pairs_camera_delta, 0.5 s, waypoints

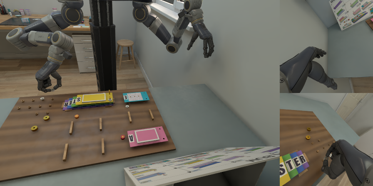R -412 -10 681, 2 84 54, -71 39 -58, 3, tips 17 33 107, 18 59 108, 7 44 69, -10 41 61, -22 40 55. L 308 -223 774, -5 80 59, -56 -52 65, 96, tips 15 12 123, 21 -106 124, 4 -106 125, -13 -107 122, -28 -104 102. Base. Camera 1311, 8 -78 -62

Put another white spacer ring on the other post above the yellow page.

R: position x=+191 y=-15 z=+20 rotation rx=+2.2 ry=-20.9 rz=-16.3 grip=-3 thumb thumb_x=+0 thumb_y=+3 thumb_z=-1 index index_x=+0 index_y=-3 index_z=-1 middle middle_x=+0 middle_y=+0 middle_z=+1 ring ring_x=+0 ring_y=+0 ring_z=+0 little little_x=+0 little_y=+0 little_z=+0 | L: position x=+0 y=+0 z=+0 rotation rx=+0.0 ry=+0.0 rz=+0.0 thumb thumb_x=+0 thumb_y=+0 thumb_z=+0 | base forward=+0 left=+0 turn_left=+0.0
